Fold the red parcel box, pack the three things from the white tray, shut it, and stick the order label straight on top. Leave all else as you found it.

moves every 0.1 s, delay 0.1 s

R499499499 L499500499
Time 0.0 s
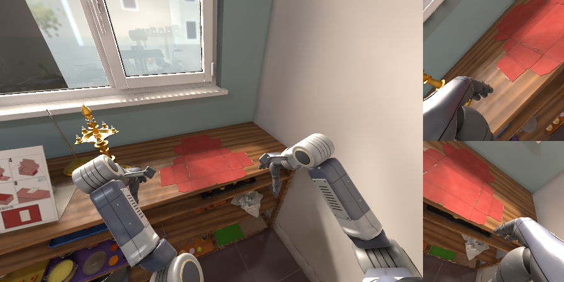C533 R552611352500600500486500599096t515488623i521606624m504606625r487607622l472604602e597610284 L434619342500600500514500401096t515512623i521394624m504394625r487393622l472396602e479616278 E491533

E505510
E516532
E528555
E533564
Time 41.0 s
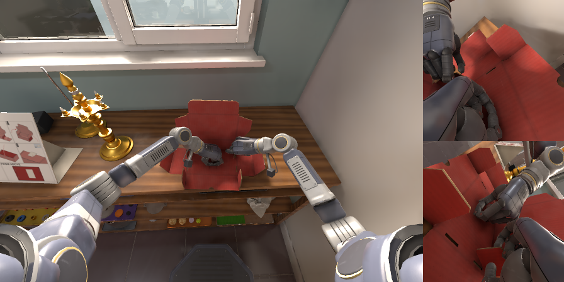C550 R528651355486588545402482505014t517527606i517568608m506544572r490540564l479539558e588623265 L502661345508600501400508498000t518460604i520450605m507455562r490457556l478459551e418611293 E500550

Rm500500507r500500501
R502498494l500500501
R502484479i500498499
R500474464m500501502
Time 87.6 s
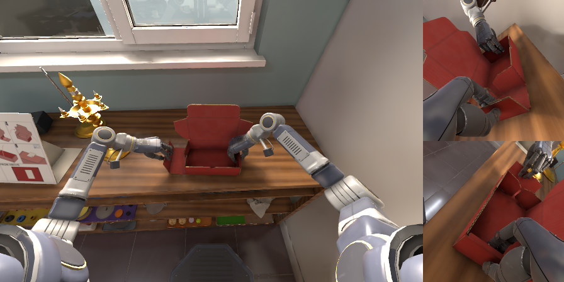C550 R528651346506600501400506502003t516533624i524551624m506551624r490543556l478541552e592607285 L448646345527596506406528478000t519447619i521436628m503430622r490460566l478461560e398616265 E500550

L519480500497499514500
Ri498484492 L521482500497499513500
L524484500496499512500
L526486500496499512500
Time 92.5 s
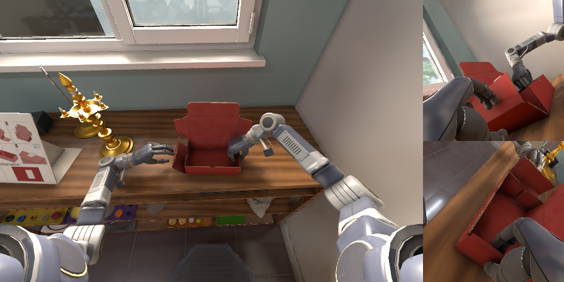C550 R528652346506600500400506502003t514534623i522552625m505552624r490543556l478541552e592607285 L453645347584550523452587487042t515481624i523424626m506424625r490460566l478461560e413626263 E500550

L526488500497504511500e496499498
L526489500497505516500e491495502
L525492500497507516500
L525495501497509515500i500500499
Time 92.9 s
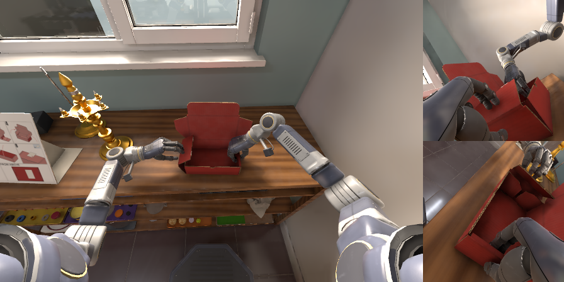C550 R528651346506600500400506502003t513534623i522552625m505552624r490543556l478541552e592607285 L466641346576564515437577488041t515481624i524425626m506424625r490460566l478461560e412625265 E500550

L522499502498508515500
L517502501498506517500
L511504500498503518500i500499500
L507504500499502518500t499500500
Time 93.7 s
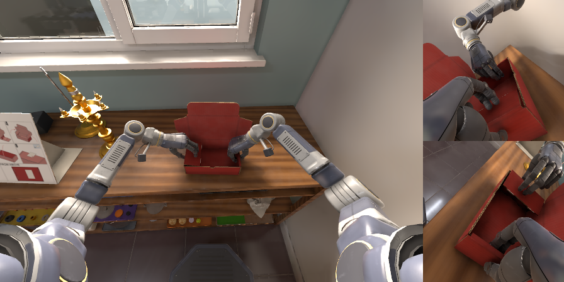C550 R528651346506600500400506502003t513534623i522552625m505552624r490543556l478541552e592607285 L475644347537593502407537495042t515482624i524425625m506425625r490460566l478461560e406615277 E500550

hold
Lt500499500
hold
L500500499500500501500
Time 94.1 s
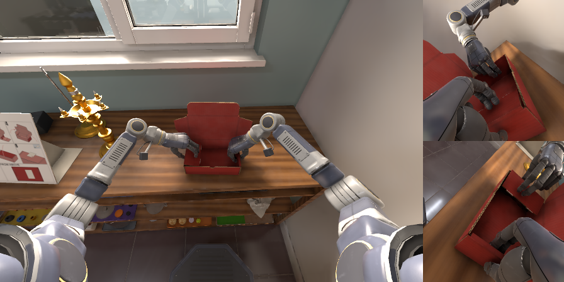C550 R528651346506600500400506502003t513534623i522552625m505552624r490543556l478541552e592607285 L475644347534594502406534495042t515482624i524425625m507425625r490460566l478461560e405614278 E500550

L502502500500501507500t501499500
L504504500500503513500m499501501
L505505500499503516500
L504506500499502517500t500499500
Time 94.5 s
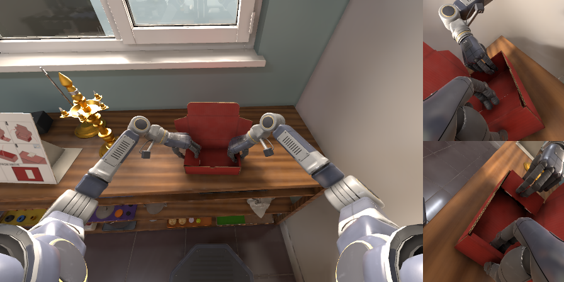C550 R528651346506600500400506502003t513534623i522552625m505552624r490543556l478541552e592607285 L476645347521598501402521498042t515482624i524425625m506425626r490460566l478461560e405610283 E500550

L504506500500501517500
Rt505537481i497483491 L504505500500500515500e502484518
L502503499500500509500
L501501499500500503500m500500499
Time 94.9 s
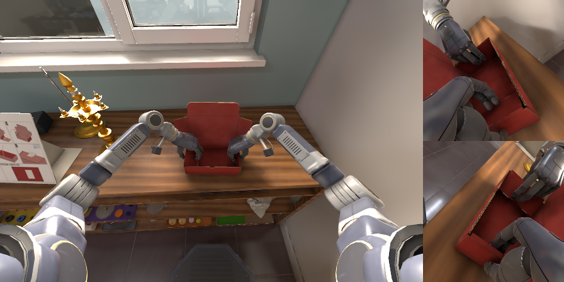C550 R528651346506600500400506502003t514534623i524552625m505552624r490543556l478541552e592607285 L476648347498600500400498499042t515482625i524425625m506425626r490460566l478461560e405604289 E500550

hold
L500500499
Lm501500500
Li500503501
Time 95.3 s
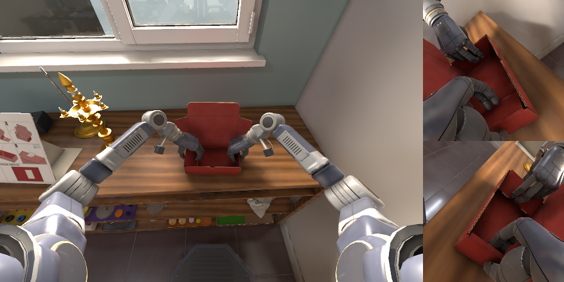C550 R528651346506600500400506502003t514534623i525552625m505552624r490543556l478541552e592607285 L476648347497600500400497499042t515482625i524425625m506425625r490460566l478461560e406604289 E500550

Ri494482491 L499501499t500499500i500504501
L498501499i500505500
L498502500t500492499i499503499m499503499
L498502500t502476494i498509497m499510497r500499498l501499498
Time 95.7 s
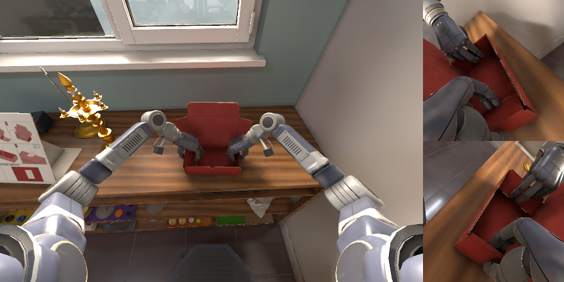C550 R528651346506600500400506502003t514534623i525552625m505552624r490543556l478541552e592607285 L476648347497600500400497499039t515481625i524428625m507426625r490460566l478461560e405604289 E500550

L498501500t501479495i499508498m499509498r500500497l501500497
L498501499t501482495i499509498m500508498r500500497l501500497
L500501499500500500500t501484496i500507499m500506499r500500497l500500497
L501501499t501483496i500508499m500506499r500500497
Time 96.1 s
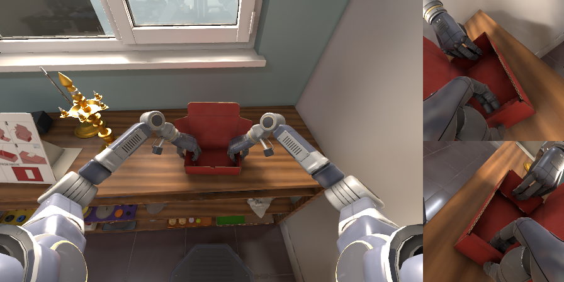C550 R528651346506600500400506502003t514533623i525552625m505552624r490543556l478541552e592607284 L474649347497600500400497499021t516471623i523436624m506434623r490460562l479461556e405605289 E500550

Rt505537481i494481490 L501502499t501483496m500506499r500499498l500499498
L500503499500501500500t501481494i499509498m500508498r500499498
L500504498t501480493i498510497m500509497l500499499
L499505498500501500500t501479493i498512497m499510497r500499498l500499499
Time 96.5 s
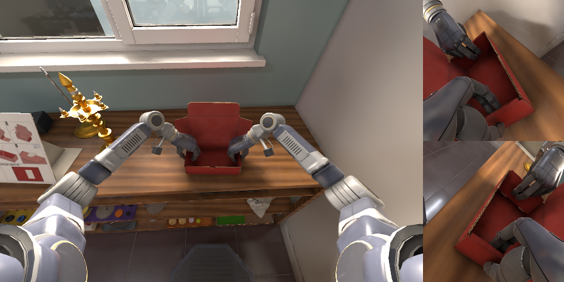C550 R528651346506600501400506502003t514533623i523552625m505552624r490543556l478541552e592607285 L474649347497600500400497499018t516469623i524437624m506435624r490459560l479460554e405605289 E500550

L499506498t501478493
L499507498t501478492i499512496m500511496
Lt501478492i499512496l500500499
Lt502477491i499513495
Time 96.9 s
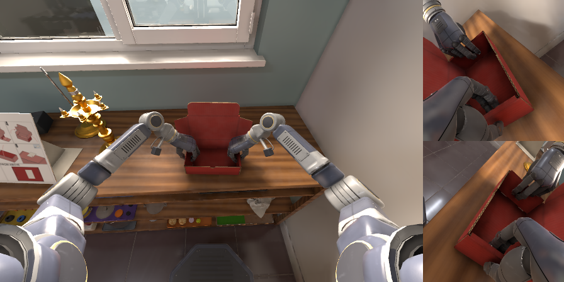C550 R528651346506600500400506502003t514533623i523552625m505552624r490543556l478541552e592607285 L473650347497600500400497500014t515466622i523438624m507437624r490458559l478459553e405605288 E500550

L501505498499501500500m499510495r500499499
Lt502476490i498513495m499511495
hold
Lt502474489i498514495m499511495
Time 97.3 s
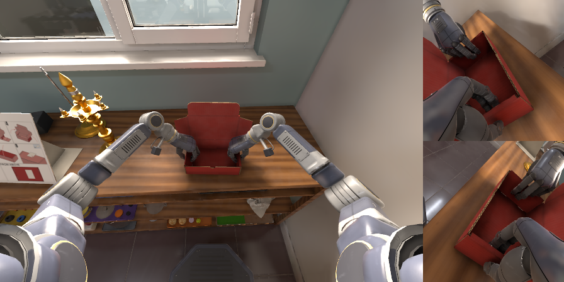C550 R528651346506600500400506502003t514533623i523552625m505552624r490543556l478541552e592607285 L473650347497600500400497500013t515466622i523439624m506438623r490458558l478459553e405605288 E500550

hold
Lt502473488i498515494m499512494r499500499l500499499
hold
Lt502471487i497516494m500513494r500499499
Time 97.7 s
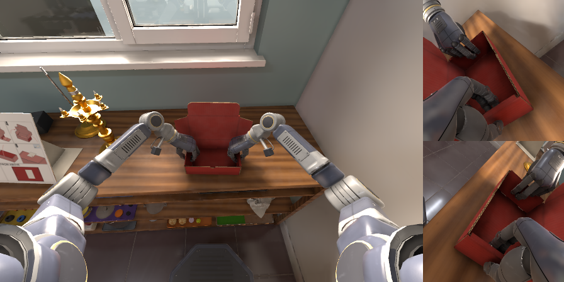C550 R528651346506600500400506502003t514533623i523552625m505552624r490543556l478541552e592607285 L473650347497600500400497500012t515466622i524439624m506438623r490458557l478459552e405605288 E500550

hold
L501504498500501499500t502478491i498512496m500510496
L500503497500501493500t500492498i500504499m499503499r500501500
L499501497500502486500t500501500i501499500m499499500
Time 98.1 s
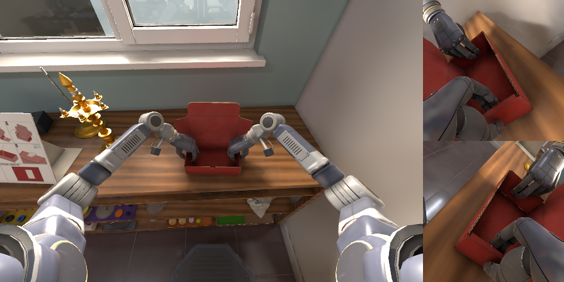C550 R528651346506600500400506502003t514533623i523552625m505552624r490543556l478541552e592607285 L473650347499600500400499501012t515466622i524439624m506438623r490457557l478458552e405605288 E500550

L498500497500502482500t500502500i500498500m500498500
L497499497499502482500m500498500
L498499498499501489500
L499501499i500501499
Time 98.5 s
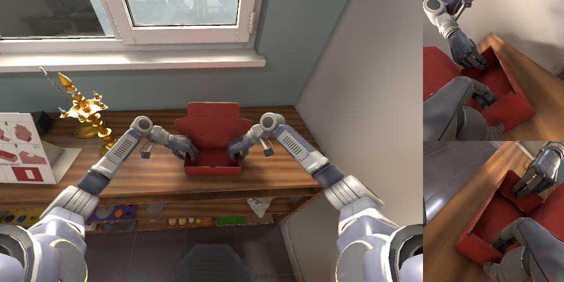C550 R528651346506600500400506502003t514534623i523552625m505552624r490543556l478541552e592607285 L473649346524597499403524503020t514470623i524435625m505435624r490458557l478458552e405612281 E500550

L500506499m500501499r499500500
L499512499t501497499i500502499
L499518499e502502499
L498522498t501502502i500498501m501497502r501503510l501503508
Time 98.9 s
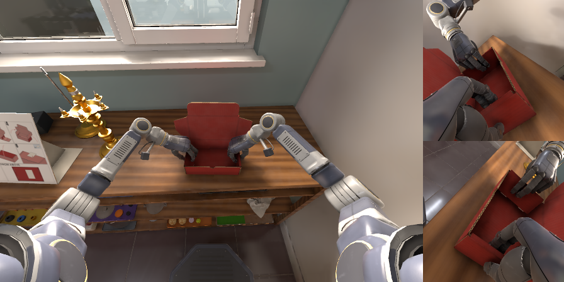C550 R528652347506600501400506502003t514534623i523552625m505552624r490543556l478541552e591607285 L473650347525597501403525504021t515471622i524436624m505435623r489457555l478458551e405612282 E500550

L498523498t501496500i499500500m501500501r501503510l501503507
Lt501489498i499504499m500504499r500502507l501501503
L498522498t501487496i499506498r500500503l501499498
Lt501492498i500503499m500502499r500500501
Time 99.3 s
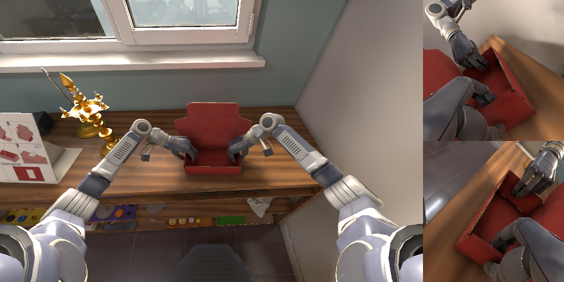C550 R528652347506600501400506502003t514534623i523552625m505552624r490543556l478541552e591607286 L473651348525597503403525504019t515470623i523436624m506436624r490457557l478461557e405613282 E500550

Lt500496500i500499501m500499501r500501500l501499498
Lt500498500i500497501m500497501l500499498
Lt500498500m500497501l500500498
Lt500502501i500497501m500497501r501506508l501501505
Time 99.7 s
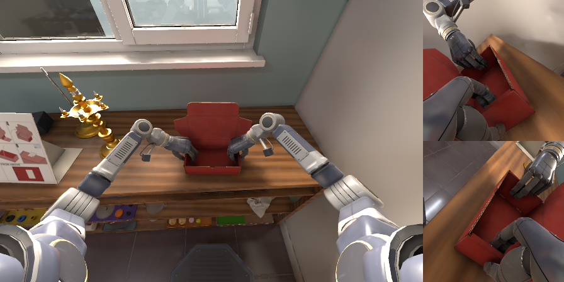C550 R528652347506600501400506502003t514534623i523552625m505552624r490543556l478541552e591607286 L473652348524597503403524505022t515472624i523436625m506435624r490456557l478459554e405613282 E500550

L496516498t500501501i500502501m500502501r501504510l501501506
L496511498m500503501
L497505498t500499500i500505500m500504500r500501507l500500501
L499500499i500506500m500505500
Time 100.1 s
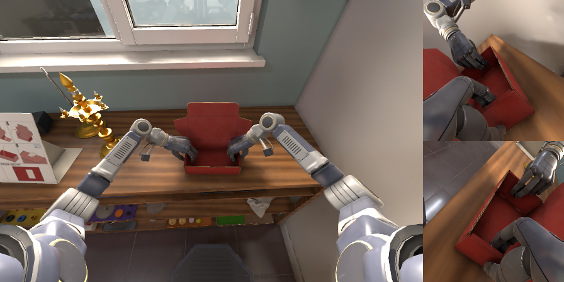C550 R528651347506600501400506502003t514534623i523552625m505552624r490543556l478541552e591607286 L473651347524597502403524504022t515474625i523436626m506436625r490459561l479461560e405612282 E500550

L500495499i500501500m500505500
L500495499t501493499i500503499m500502499
Lt502481494i499508496m500506496r500499499l500500498
L500499499t503469488i498515494m499513493r500500497
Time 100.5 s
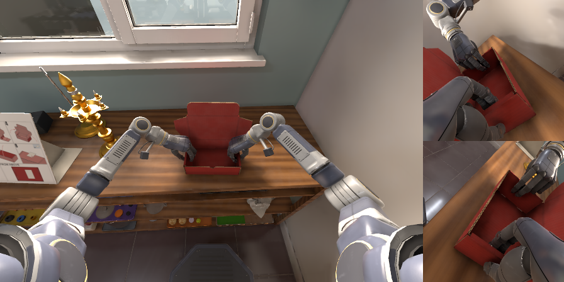C550 R528651346506600500400506501003t514534623i523552625m505552624r490543556l478541552e592607285 L473649346524597499403524503013t515469624i523441625m506441624r490460565l479461559e405612281 E500550

Lt504463482i497517493m499516492r500500497l501500497
Lt504466483i498512495m500511494r500500497
Lt504465482i498513494m500512494l501499498
Li498514494r500500497l501499498
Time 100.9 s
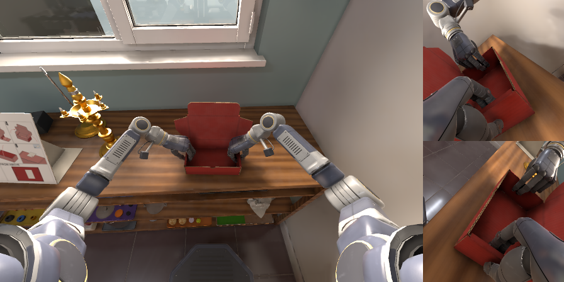C550 R528651346506600500400506502003t514533623i523552625m505552624r490543556l478541552e592607285 L472649346524597499403524503004t515464623i523446623m507445622r490459562l479461556e405612281 E500550

L502500499i497514494l500500498
L501505499r500500497l500500498
L500511498
L500515498r500499498l500499498
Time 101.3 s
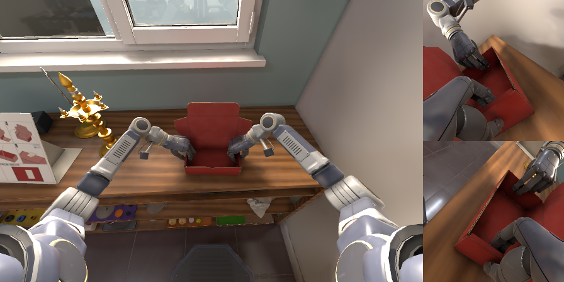C550 R528651346506600500400506502003t514534623i523552625m505552624r490543556l478541552e592607285 L472650347524597499403524503004t516464623i524445624m507445623r490459559l479460553e405612281 E500550

L499520498
L499520498
Lt504467483r499499498l500499499
hold
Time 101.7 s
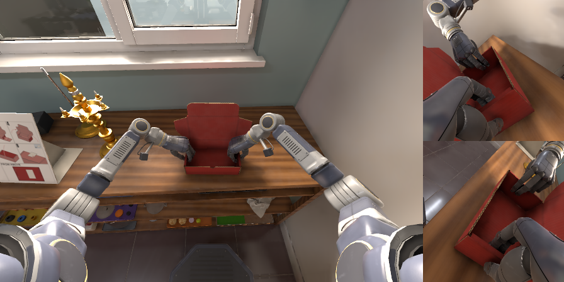C550 R528652347506600501400506502003t514534623i523552625m505552624r490543556l478541552e591607286 L472651348525597501403525503003t516463622i525445624m507444623r490457558l479459552e405613282 E500550

hold
Lt501483493i498508497m499507497r500501499
Lt499500500i500501500m500501500r501501501
Lt500502500i500499500m500499500
L500519498i500498500m500498500r500501501
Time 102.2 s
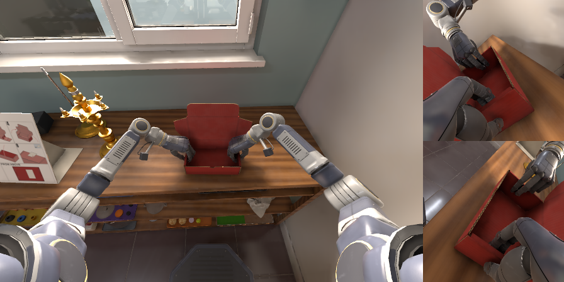C550 R528652347506600501400506502003t514534623i523552625m505552624r490543556l478541552e591607286 L472651348525597501403525504005t516464622i525444624m508444623r490456557l478458551e405613282 E500550

hold
hold
hold
hold
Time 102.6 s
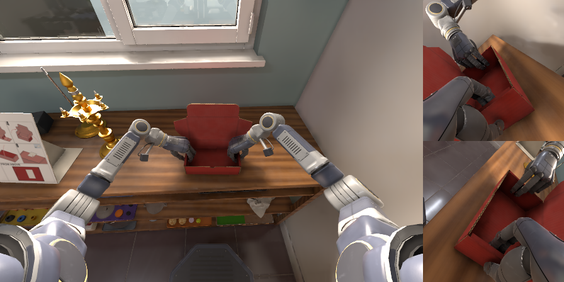C550 R528652347506600501400506502003t514534623i523552625m505552624r490543556l478541552e591607286 L472651348525597503403525504010t517466623i525442624m508442623r490456557l478458551e405613281 E500550

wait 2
R499500499t503520493i498490496m500492497 L500507498498500501500t499510501i500489501m500489501r500501503l500502503e499498501
R498497499500500500500t500501500i500499500m500499500 L500498499499500500500t498517502i500484501m500484502r501504506l500501503
Rt500499500i500501500m500501500 L501496499499500499500i499486500m499487501r500503507l501502504
R499494498t500498499i500503499m500503499 L501493498t500507501i499493500m499493501r500502508l501501505
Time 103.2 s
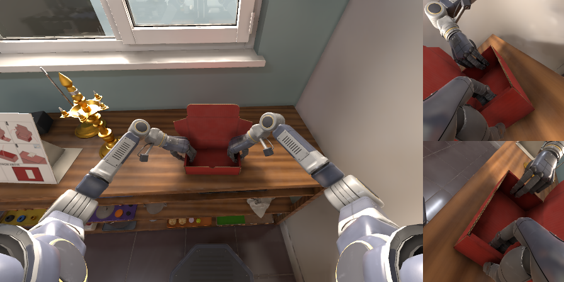C550 R528651346506600500400506502006t514531624i523553625m505552625r490543556l478541552e592607284 L472650347525597503403525504034t515478624i525430625m508429625r490459561l478460554e405613279 E500550

R501477498t500498499i500504499m500504499 L500476497t500501500r500500503
R503460497500501500500t500494500i500511500m500511500r500499502l500500501 L498459496500499501500r500500501l500500503
R511461489500506500500t500486501i500518501m500518501r500499504l500499504e515489496 L491460491499493502500e485490495
R520471482500512500500t501489501i500516501m500517501l500499503e521497481 L484471484498487502500l500500501e482497482
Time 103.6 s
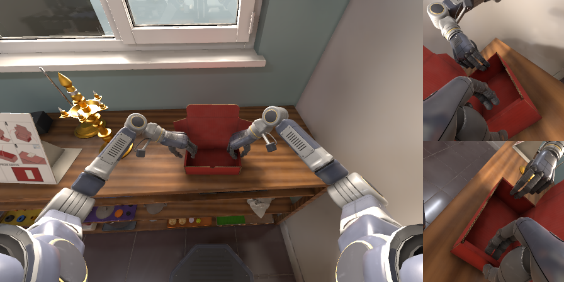C550 R528641345506600501400506502015t514528623i523558624m505558624r490542557l478541552e593604286 L472641346525597503403525503042t515482624i524425625m507425625r490460566l479461558e403610280 E500550

R527481476501515501500t501494500r500499506l501498504e521506469 L479482480497484503500
R529489474501516501500t501499500i500504500m501504500l501499503e519511462 L478490479497483503500
R530493474500517501500r500499505l501499504e515512460 L478493479497483503500
R530494474499517501500r500500502l500500502e511512459 L478493480497483504500
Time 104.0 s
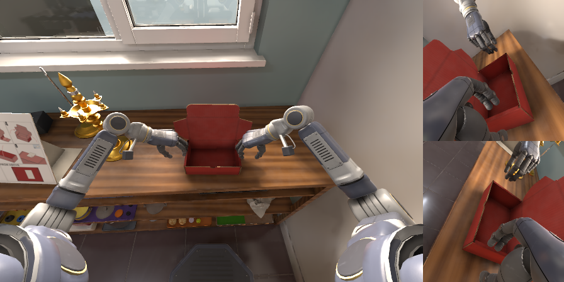C550 R539632336505600501403505524041t515518624i523574625m506575625r490541563l479539557e603605273 L463631339520598505404520480042t515482624i524425625m507425626r490460566l479461559e395611269 E500550

R530494474500517501500r500500501l500500502e507512459 L477494480497483504500
R530493474500517501500e505511459 L477494479497483503500
R530493474500517501500e502509459 L478493479497483503500
R530493474500517501500 L478493480497483504500
